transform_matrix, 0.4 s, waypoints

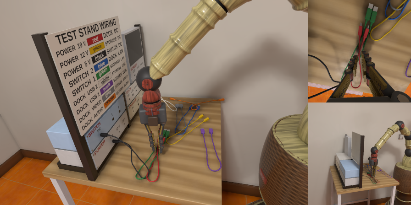R 614 9 43, 0 0 -100, -100 -9 0, 12. Base. Camera 515 573 549, 14 -87 -48, -99 -10 -10
matrix: 0.095 -0.996 0.004 0.614 -0.996 -0.095 0.004 0.009 -0.003 -0.005 -1.000 0.043; gripper: 0.012
base: 0.000 0.000 0.000

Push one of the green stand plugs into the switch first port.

matrix: 0.048 -0.999 0.001 0.617 -0.999 -0.048 0.003 -0.007 -0.003 -0.001 -1.000 0.030
